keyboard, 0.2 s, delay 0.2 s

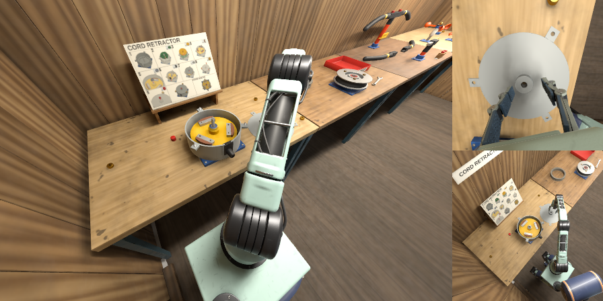R 279 543 695, 0 100 -1, 77 -1 -63, 71. Base. Camera 1461, 0 77 64, 100 0 0

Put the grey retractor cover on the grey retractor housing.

> a7 r3 w3
